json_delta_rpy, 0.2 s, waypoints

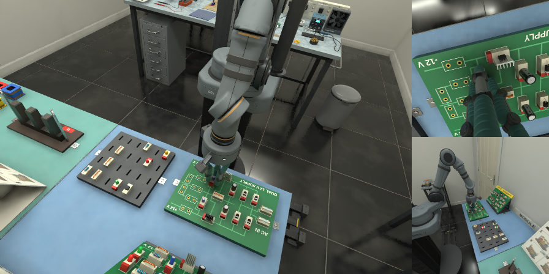R 445 113 841, 0 0 -100, -50 87 0, 19. Base. Camera 843 193 1466, -65 -20 -73, -39 92 9

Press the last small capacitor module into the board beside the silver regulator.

{"arm": {"position": {"x": 0.0, "y": 0.0, "z": -11.9}, "rotation": {"roll": -0.1, "pitch": 0.0, "yaw": 0.1}, "grip": 0.00}, "base": {"forward": 0.0, "left": -0.1, "turn_left": 0.0}}
